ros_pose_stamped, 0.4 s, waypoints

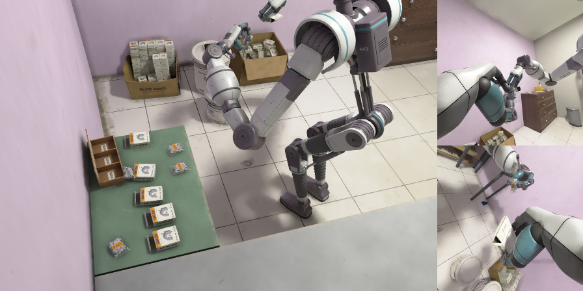R 598 -130 1001, 41 -3 -91, 5 100 -1, 62, tips 22 18 153, 29 101 154, 6 101 154. L 516 121 999, -16 -86 -48, -41 50 -76, 14, tips 24 -34 133, 26 -82 134, 8 -54 91. Base. Camera -554 1412 2036, 47 -48 -74, -69 -72 3
right_pose: {position: {x: 0.5984, y: -0.1302, z: 1.0012}, orientation: {x: 0.022, y: 0.977, z: -0.010, w: 0.211}}
right_gripper: {position: 0.0621}
right_thumb: {thumb_x: 0.0224, thumb_y: 0.0182, thumb_z: 0.1533}
right_index: {index_x: 0.0289, index_y: 0.1006, index_z: 0.1542}
right_middle: {middle_x: 0.0062, middle_y: 0.1008, middle_z: 0.1539}
left_pose: {position: {x: 0.5163, y: 0.1211, z: 0.9993}, orientation: {x: 0.144, y: -0.849, z: 0.478, w: 0.175}}
left_gripper: {position: 0.0135}
left_thumb: {thumb_x: 0.0238, thumb_y: -0.0341, thumb_z: 0.1328}
left_index: {index_x: 0.0258, index_y: -0.0818, index_z: 0.1345}
left_middle: {middle_x: 0.0084, middle_y: -0.0543, middle_z: 0.0914}
base: {forward: 0.0000, left: 0.0000, turn_left: 0.000}

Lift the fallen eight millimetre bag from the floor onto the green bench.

right_pose: {position: {x: 0.5984, y: -0.1303, z: 1.0011}, orientation: {x: 0.022, y: 0.977, z: -0.010, w: 0.211}}
right_gripper: {position: 0.0472}
right_thumb: {thumb_x: 0.0231, thumb_y: 0.0312, thumb_z: 0.1521}
right_index: {index_x: 0.0288, index_y: 0.0936, index_z: 0.1536}
right_middle: {middle_x: 0.0063, middle_y: 0.0951, middle_z: 0.1529}
left_pose: {position: {x: 0.5446, y: 0.1819, z: 1.0023}, orientation: {x: 0.083, y: -0.945, z: 0.311, w: 0.062}}
left_gripper: {position: 0.0127}
left_thumb: {thumb_x: 0.0237, thumb_y: -0.0342, thumb_z: 0.1328}
left_index: {index_x: 0.0259, index_y: -0.0814, index_z: 0.1343}
left_middle: {middle_x: 0.0084, middle_y: -0.0543, middle_z: 0.0915}
base: {forward: 0.0000, left: 0.0001, turn_left: 0.000}
